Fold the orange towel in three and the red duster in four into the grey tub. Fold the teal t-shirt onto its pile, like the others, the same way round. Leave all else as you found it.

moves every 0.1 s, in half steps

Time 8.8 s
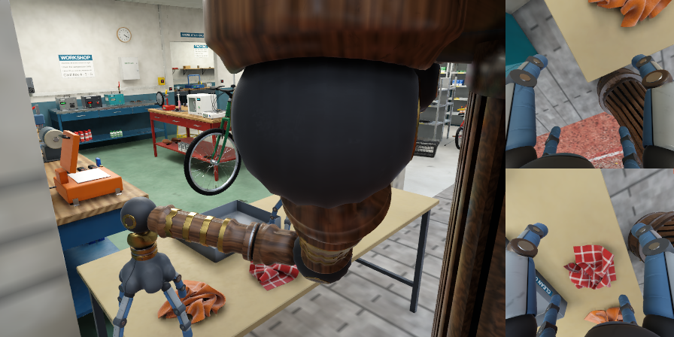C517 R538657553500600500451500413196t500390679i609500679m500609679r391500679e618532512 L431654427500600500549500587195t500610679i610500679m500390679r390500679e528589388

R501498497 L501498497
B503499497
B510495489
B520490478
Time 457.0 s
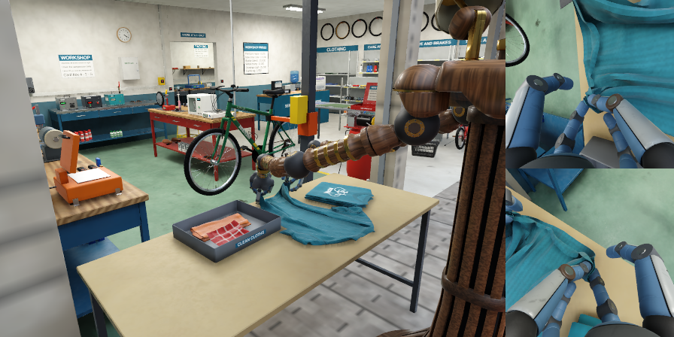C517 R549679741446583515574537556000t500490681i555500679m501508683r445500678e676602677 L504679702492583556596522481000t500508679i555500679m503488679r446500679e541597565

R525486506517472494500 L494486478498528519500
R525486506517472494500e505486511 L494488478498530519500
R522486505517470494500 L494488478495530518500
R521486506517470494500 L494486478495530518500
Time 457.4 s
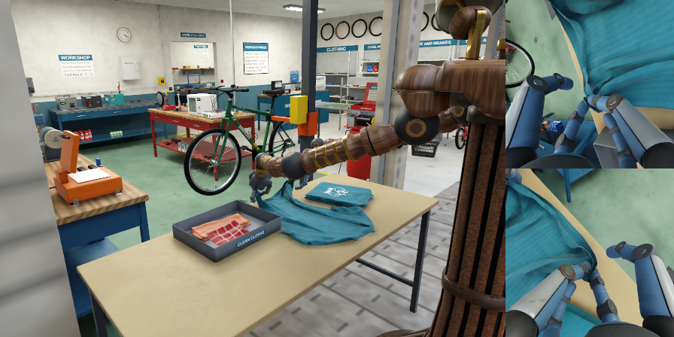C517 R554676743447583515560525576000t500490681i555500679m501508683r445500678e681601680 L503677698492583555585534460000t500508679i555500679m502488679r446500679e537596560

R521486506517470494500 L496486482496530520500
R522486505519470493500 L495488480496528520500
R523486502519470493500 L497488479496528520500e489486496
R523488502517472494500 L497486481496530520500
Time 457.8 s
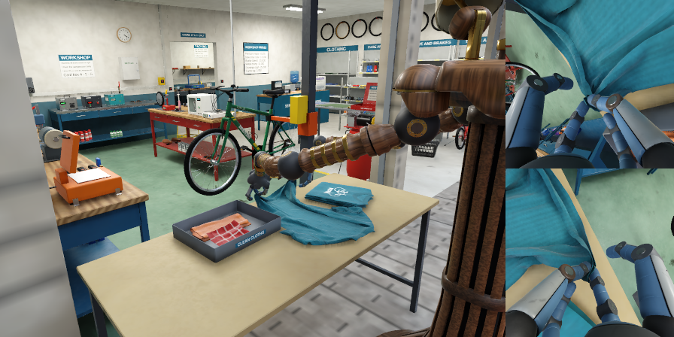C517 R558674745448584515542510590000t500490681i555500679m501508683r445500678e685600682 L501675694492583555568545442000t500508679i555500679m502488679r446500679e533595556

R521488503517472494500 L495486480495530518500
R521488501517470494500e505488506 L498490479495528518500
R522488500517470494500e509486509 L498488479496528520500
R522486500519470493500e510488506 L498486479494530521500
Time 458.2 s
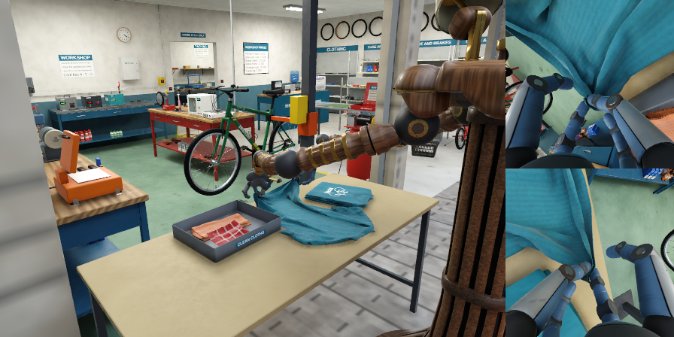C517 R563672746449585514520496598000t500490681i555500679m501508683r445500678e690598684 L500673690492584554545551427000t500508679i555500679m501488679r446500679e530593552

R522484500519470493500e509490505 L501486479494530519500
R521484498517472494500e510488506 L501486479495528518500
R522486496517472494500 L503486479495530518500
R522484496517470494500 L503484479495530518500
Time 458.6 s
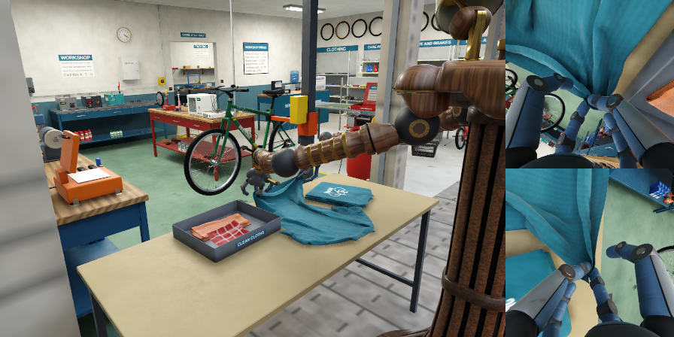C517 R567669746449585515498481598000t500490681i555500679m501508683r445500678e696596686 L500670686492585553519553418000t500508679i555500679m501488679r446500679e527590548

R523478493517468494500 L504480476495530518500
R524476490514468493500 L507476474495530516500
R527474487514468493500 L510474471495532513500
R530472483514470493500 L512472470495532513500e487478486
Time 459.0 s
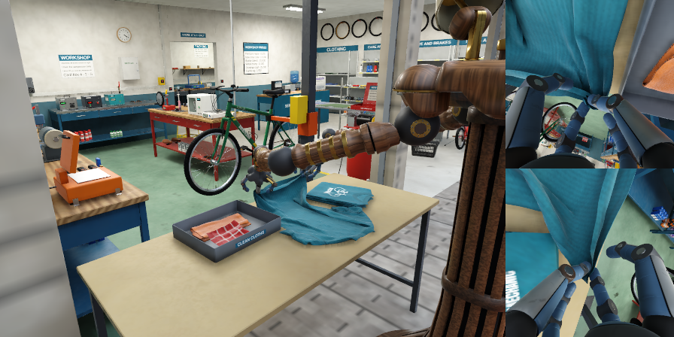C517 R573664744450586514473470591000t500490681i555500679m502508683r445500678e702593688 L502666681493585552493551414000t500508679i555500679m500488679r446500679e524587542

R529468481512470492500 L514468469495532516500
R531466481512468492500e517474512 L517466467495532516500
R529466477513468494500e521474512 L519466466493530512500
R528462475510472493500 L520464468494528510500
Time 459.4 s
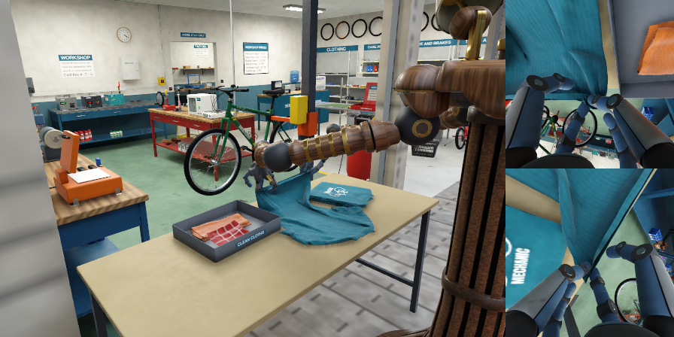C517 R579657740452587511450463578000t500490681i555500679m502508683r445500678e710589691 L505659674495587549466545417000t500508679i555500679m500488679r446500679e520580536

R529460472502482495500 L523460469497518504500
R528460471496492497500 L524460468498506496500
R531460472493498499500 L524460468496502493500e491480482
R530458470490500498500 L526458467496502491500
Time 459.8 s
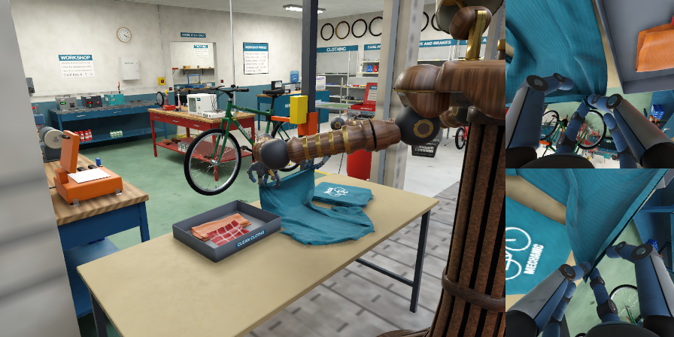C517 R585649734453588507443464574000t500490681i555500679m502508683r445500678e717585692 L510650667499588548460543420000t500508679i555500679m500488679r446500679e517576529

R532454469490498498500 L527456464497502490500
R530452465490498498500e522478505 L529454464497502490500
R532452466490498498500 L530450461498502492500
R533450464492498497500 L532448460498502492500
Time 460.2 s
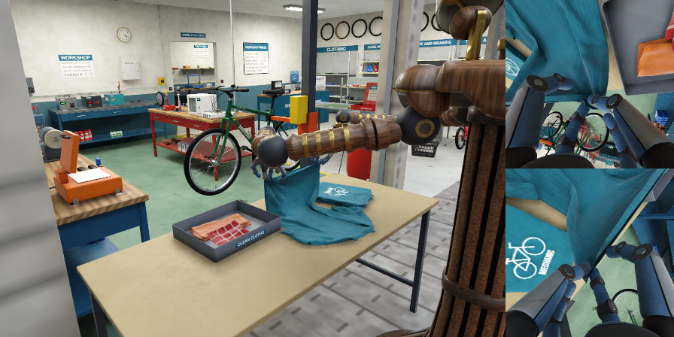C517 R592639726454589500442469575000t500490681i555500679m502508683r445500678e724581693 L517640659505588546461545419000t500508679i555500679m500488679r446500679e515572522

R535448463490498498500 L532450460496502491500e493478477
R535446463490498498500 L532448460496502493500e493474477
R537442462490498498500 L535444458498502492500e494476474
R537440457490500498500 L537442457497502490500
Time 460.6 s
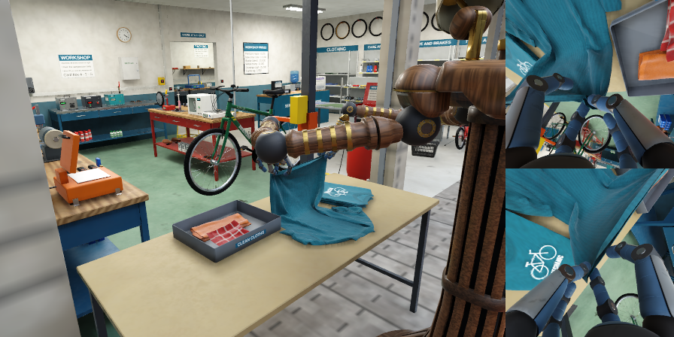C517 R600628718455589494440475576000t500491681i555500679m502508683r445500678e732577693 L524629650511589545463545419000t500508679i555500679m500488679r446500679e513566514

R538440455491498500500 L538440455496502491500
R541438456491498500500e527476500 L537438453496502493500
R541436456490498498500 L540438454498502492500
R541434456490498498500 L540436454497502490500e498476472
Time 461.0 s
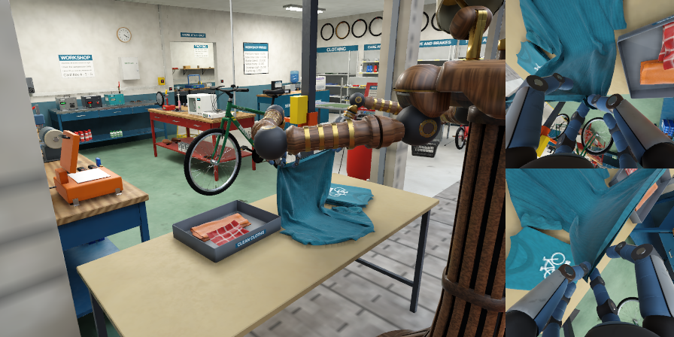C517 R609614708456589489439479577000t500491681i555500679m502508683r445500678e740572692 L533616641516589543464546419000t500508679i555500679m500488679r446500679e512561506

R539440456492498497500 L538440455497502490500e498472479
R536444460492498497500 L533444459498502492500e499476480
R528456466 L526456467497502495500
R520466477495500498500 L520466477498502496500
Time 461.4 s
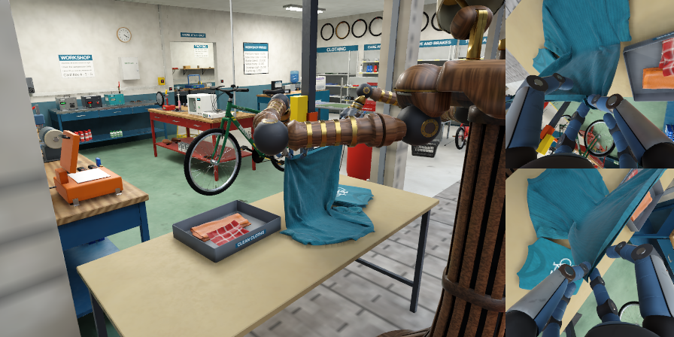C517 R616603700457589484438483577000t500491681i555500679m502508683r445500678e746568691 L540604632521589541465546418000t500508679i555500679m500488679r446500679e512555500

R510482488 L512482488
R503494496
hold
hold
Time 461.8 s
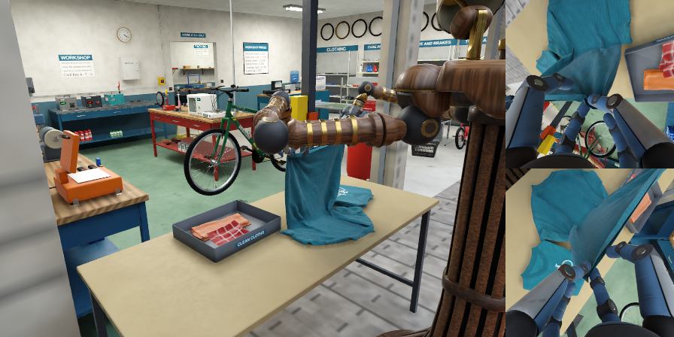C517 R617601698457589483438485577000t500491681i555500679m502508683r445500678e747567691 L541602630522589541465546418000t500508679i555500679m500488679r446500679e512555499

hold
hold
hold
hold
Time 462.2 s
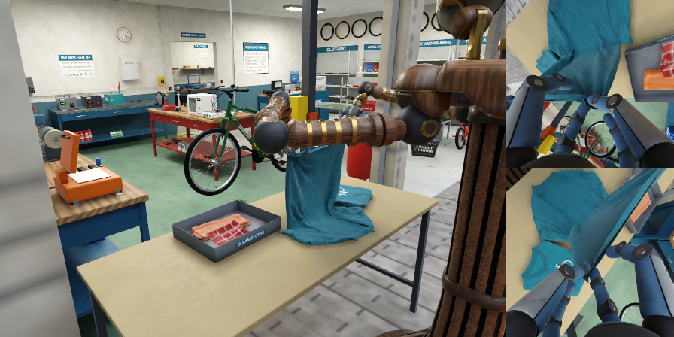C517 R618601698457589483438485577000t500490681i555500679m502508683r445500678e747567691 L542602630522589541465546418000t500508679i555500679m500488679r446500679e512555499

hold
hold
hold
hold
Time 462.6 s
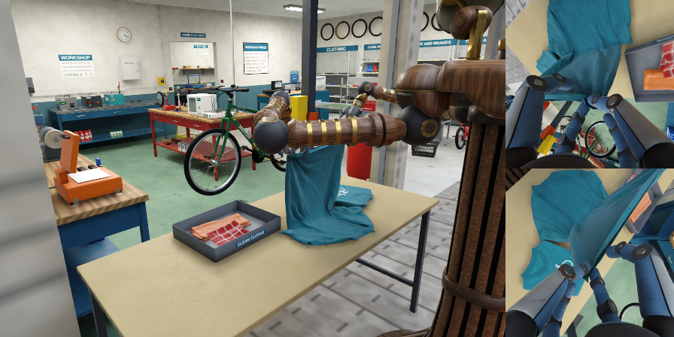C517 R618601698457589483438485577000t500490681i555500679m502508683r445500678e746567691 L541602630522589541465546418000t500508679i555500679m500488679r446500679e512555499

hold
hold
hold
hold
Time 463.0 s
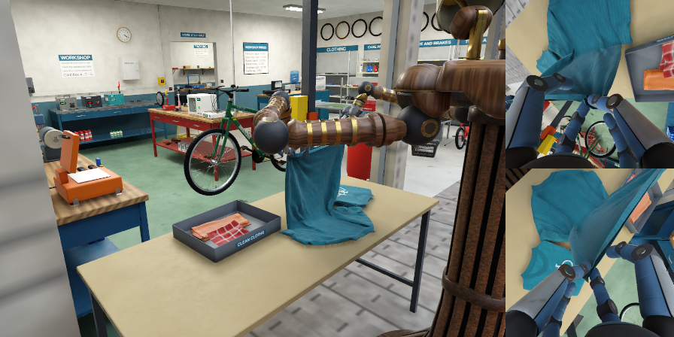C517 R618601698457589483438485577000t500490681i555500679m502508683r445500678e747567691 L541602630522589541465546418000t500508679i555500679m500488679r446500679e512555499

hold
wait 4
R511484486498498501500 L511484486501500497500
R523468473496498502500 L520468472502502495500
R534452461493498504500e526488494 L531452458501502493500e504490476
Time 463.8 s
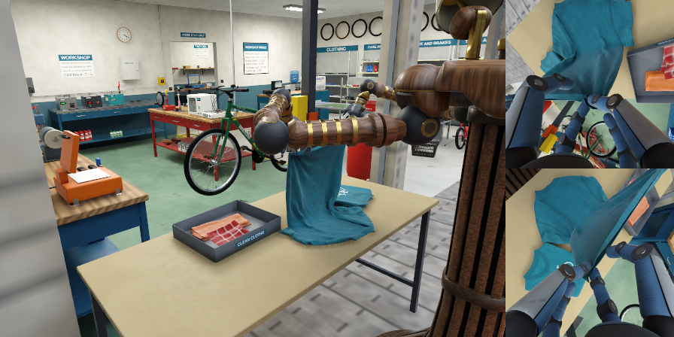C517 R621596695457588481437486577000t500490681i555500679m502508683r445500678e749566691 L544598627525588541466548419000t500508679i555500679m500488679r446500679e512555496

R540440454491498504500 L538440450502502490500e503484470
R542436450490498503500e513492496 L539436448501502488500e504486467
R542438450490498503500e525486492 L538436450501504488500e502490472
R539438452488498503500 L537438453501504488500e503492474
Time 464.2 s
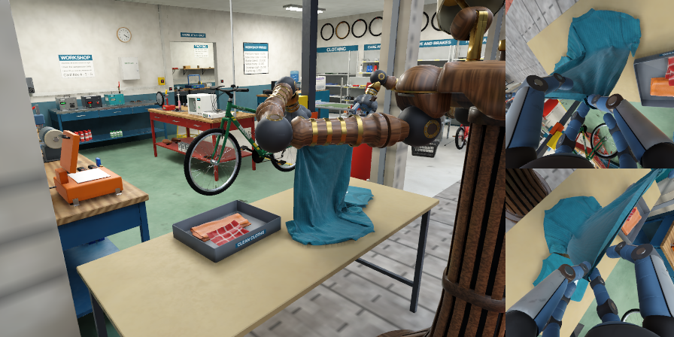C517 R630583684454585475437489577000t500490681i555500679m502508683r445500678e756563688 L553584616532585542469551420000t500508679i555500679m500488679r446500679e513551488

R540436454488496503500e511488495 L539436452501504488500e505490473
R541436453488496503500e519490493 L538436450501504488500e502490472
R541436453488498503500e522484491 L538436450501502488500e504492476
R541434451488498503500e522482491 L539434452501502488500e504490476
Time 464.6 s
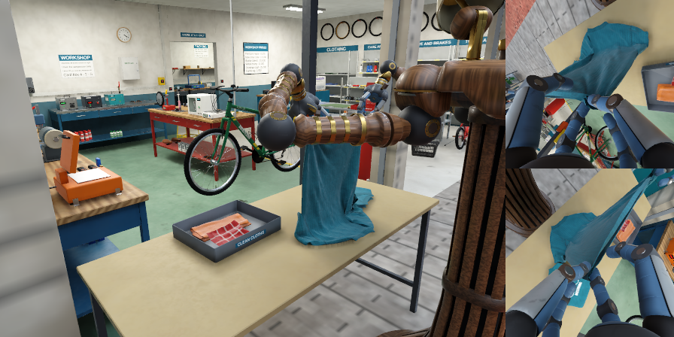C517 R638569674453582467436494577000t500490681i555500679m502508683r445500678e763559686 L561570606539582542472554421000t500508679i555500679m500488679r446500679e514548480

R540436454490496503500 L539434452501504488500e506488475
R540434454490496503500 L539434452501504488500
R541434456488496503500 L537434453501504488500
R541434456488496503500 L536434456501504488500
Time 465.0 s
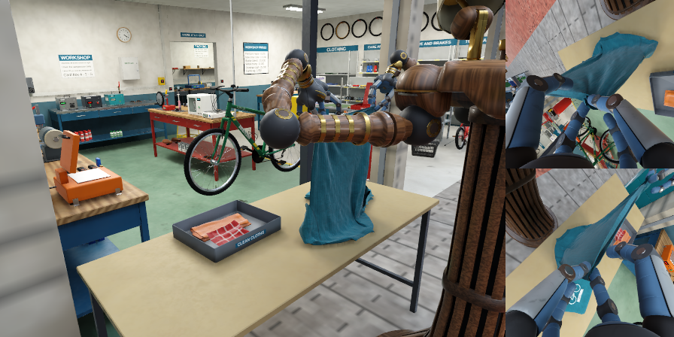C517 R647555664451578461435497576000t500490681i555500679m502508683r445500678e768556683 L570555595546578542475557422000t500508679i555500679m500488679r446500679e516545474

R541434456488496503500 L538432455501504488500e505486484
R539432456487496502500 L538432455502502490500e506484481
R539432456489498501500 L538432455502502490500e507482483
R538430455490498503500e515470490 L538432455502504490500e506482486
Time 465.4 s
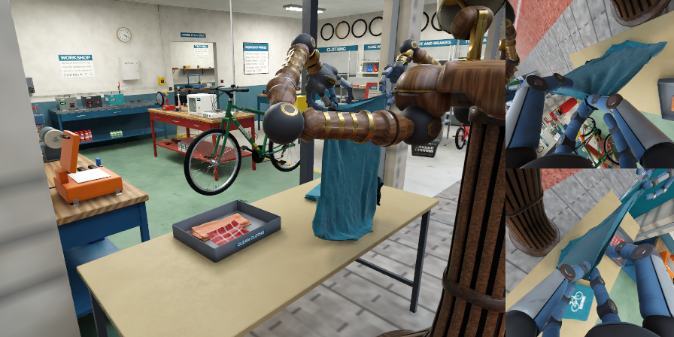C517 R655540654451575455434502575000t500490681i555500679m502508683r445500678e772551681 L578540586551574543478560423000t500508679i555500679m500488679r446500679e518541469

R539430456490496503500e515472490 L536430456501504488500e505482488
R539430456490496503500 L536430456501504488500e505482493
R538432459490496503500 L535432458500504491500e504482494
R535436463489498501500 L532436462500502491500e504484494
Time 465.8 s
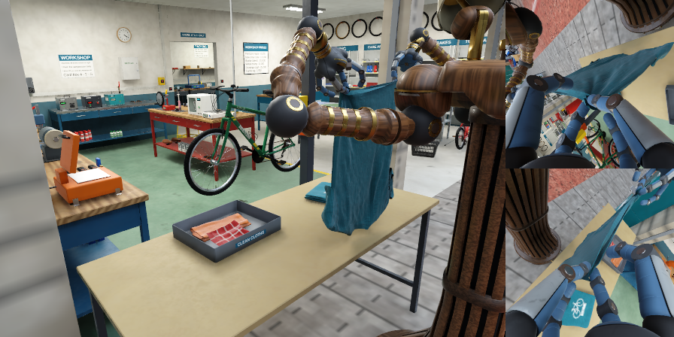C517 R664525645450571449432505573000t500490681i555500679m502508683r445500678e777544678 L586526577557571542480561424000t500508679i555500679m500488679r446500679e519536466

R531442467491498500500 L528440466502502490500e505484493
R523456473494498501500 L522454472501502493500
R517468480495498503500 L516468479500502496500
R510484488 L508482489
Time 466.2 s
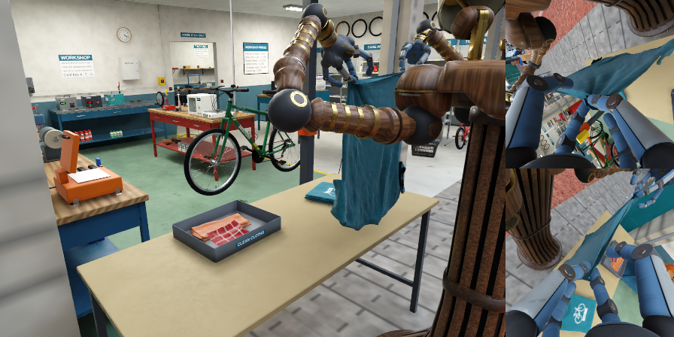C517 R668516640450568446432507573000t500490681i555500679m502508683r445500678e778540676 L590517571560568542482562424000t500508679i555500679m500488679r446500679e521532464

R503494496 L503494496501502497500
hold
hold
hold
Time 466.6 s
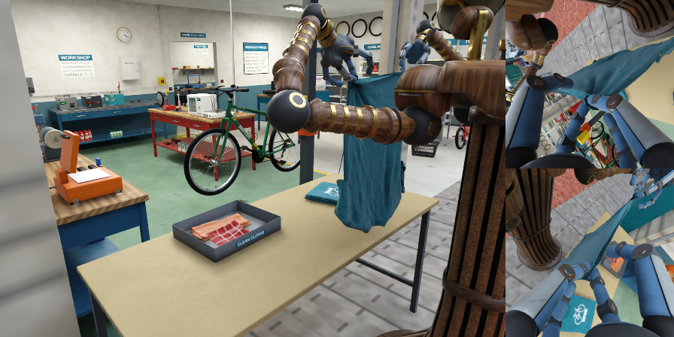C517 R668516640450568446432508572000t500490681i555500679m502508683r445500678e778540676 L590517572561568542482563424000t500508679i555500679m500488679r446500679e521533465

hold
hold
hold
hold
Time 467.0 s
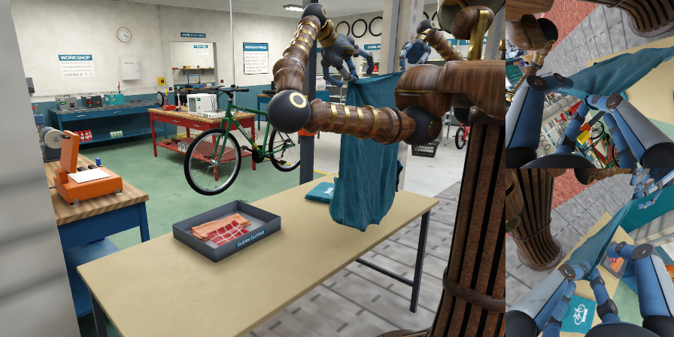C517 R668516640450568446432508572000t500490681i555500679m502508683r445500678e778540676 L590517572561568542482563424000t500508679i555500679m500488679r446500679e521533465

hold
hold
R501500497
hold
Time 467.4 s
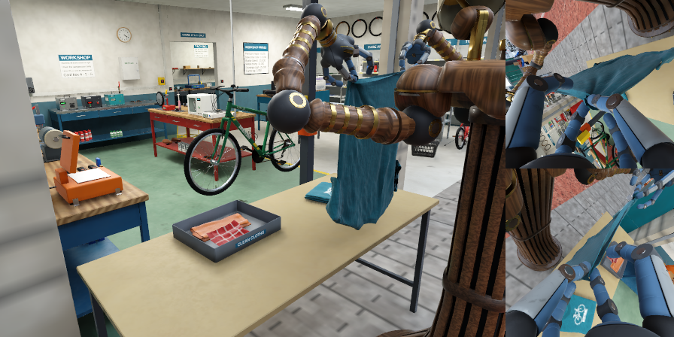C517 R668516640450568446431508572000t500490681i555500679m502508683r445500678e778540676 L590517572561568542482563424000t500508679i555500679m500488679r446500679e521533465

hold
hold
hold
hold
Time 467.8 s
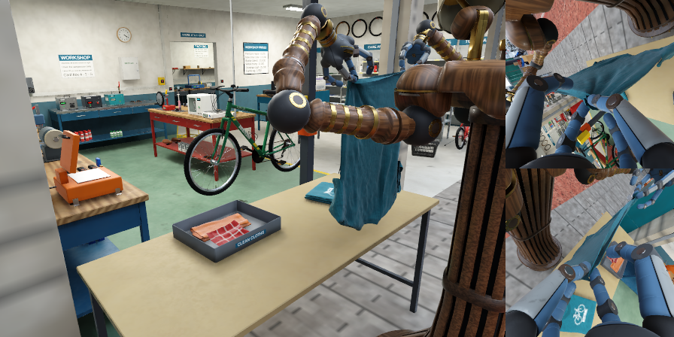C517 R668516640450568446431508572000t500490681i555500679m502508683r445500678e778540676 L590517572561568542482563424000t500508679i555500679m500488679r446500679e521533465

hold
hold
hold
hold
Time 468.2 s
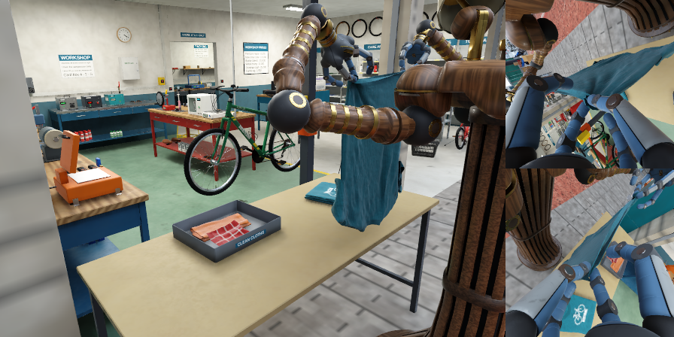C517 R668516640450568446431508572000t500490681i555500679m502508683r445500678e778540676 L590517572561568542482563424000t500508679i555500679m500488679r446500679e521533465

hold
hold
hold
hold
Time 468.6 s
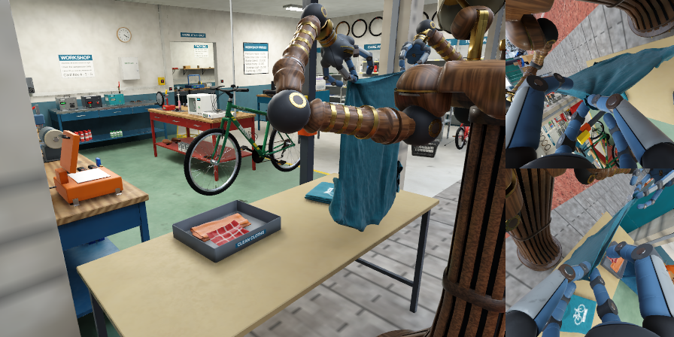C517 R668516640450568446431508572000t500490681i555500679m502508683r445500678e778540676 L590517572561568542482563424000t500508679i555500679m500488679r446500679e521533465

hold
hold
hold
hold
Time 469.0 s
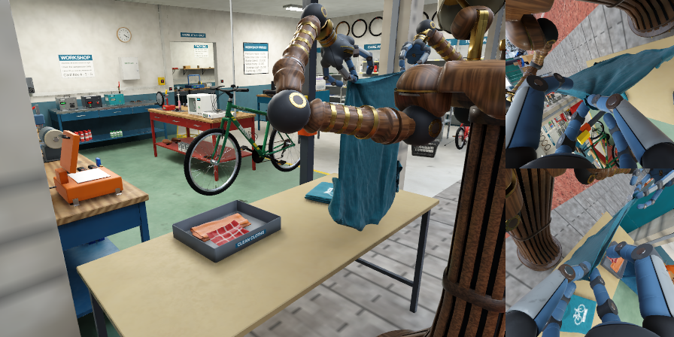C517 R668516640450568446431508572000t500490681i555500679m502508683r445500678e778540676 L590517572561568542482563424000t500508679i555500679m500488679r446500679e521533465

hold
hold
hold
hold
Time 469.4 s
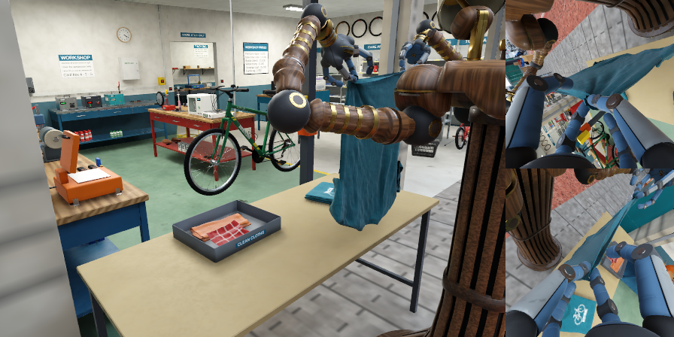C517 R668516640450568446431508572000t500490682i555500679m502508683r445500678e778540676 L590517572561568542482563424000t500508679i555500679m500488679r446500679e521533465

hold
hold
hold
R510514488 L510514488
R517532480497500499500 L519534480499500498500e504526480
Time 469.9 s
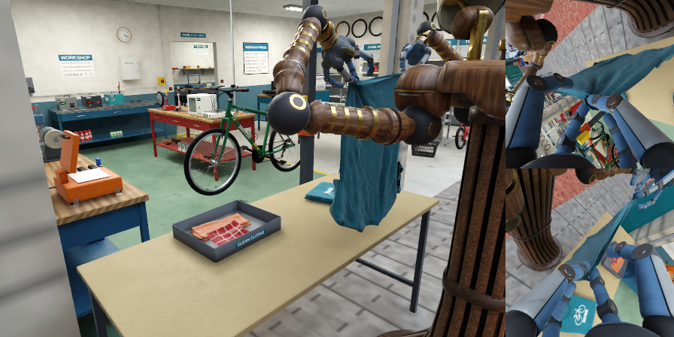C517 R669519639450568446431508572000t500490682i555500679m502508683r445500678e779542676 L592519570561568542483563424000t500508679i555500679m500488679r446500679e521534464

R515548481 L519550480e503540479
R510558488 L514560487e502544486
R494564505504500498500 L496566506499500503500e498538496
R477564522505500497500 L478566524498500505500e495526509
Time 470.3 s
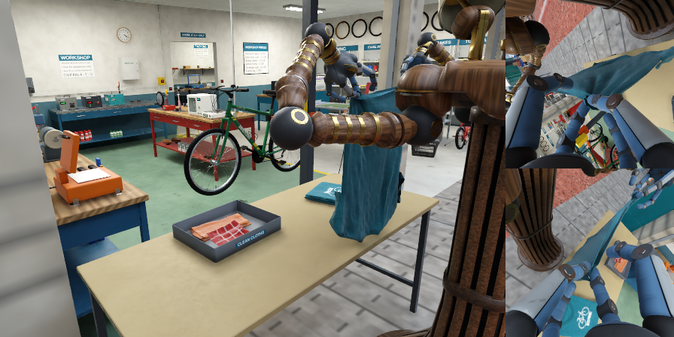C517 R669532638451568446432508573000t500490682i555500679m502508683r445500678e782552674 L593533570560568541482562424000t500508679i555500679m500488679r446500679e521543460

R469564533507500496500 L469562533497498508500
R468562536507500496500 L468560536498498510500
R469558533510502497500e487518509 L469558533500498509500e494520514
R471554532511504499500e492516506 L471556532500498509500e492514511
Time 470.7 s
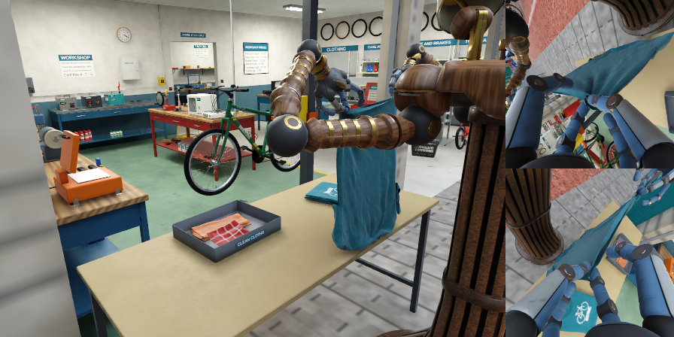C517 R661546647452572450432506573000t500490682i555500679m502508683r445500678e778558677 L585547579556572541479560423000t500508679i555500679m500488679r446500679e519548463

R472554529511504499500e484518508 L472554529501496511500
R469554533511502499500e483520511 L469554533501496511500
R467554536511502499500 L467554536501496511500
R465552537510504497500 L466552539501496511500
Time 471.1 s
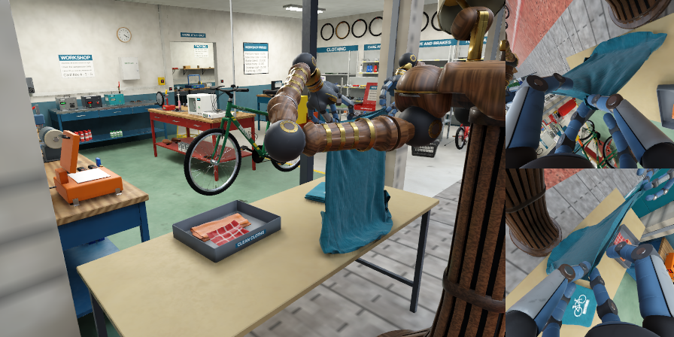C517 R654559655452576455433502574000t500490682i555500679m502508683r445500678e775563679 L578559587551575542477559422000t500508679i555500679m500488679r446500679e518552467

R467550536510504497500 L466552539501498511500
R467552536511504499500 L467552536500498509500e494508523
R465550537511504499500 L467550536500496509500e494502521
R467550536509502500500 L465550537501496511500
